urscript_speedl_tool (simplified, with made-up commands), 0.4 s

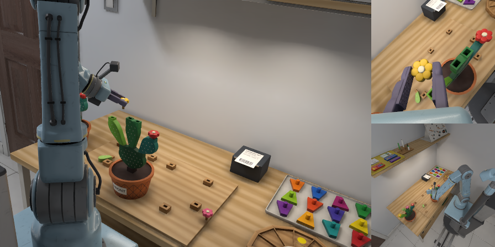R -157 373 918, 81 51 28, 31 2 -95, 31. Camera 1439, 4 42 91, 99 -10 0

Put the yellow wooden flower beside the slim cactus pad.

speedl(in_tool([-0.067, -0.004, -0.047, 0.00, 0.00, 0.00]), a=5)
rq_move(174)
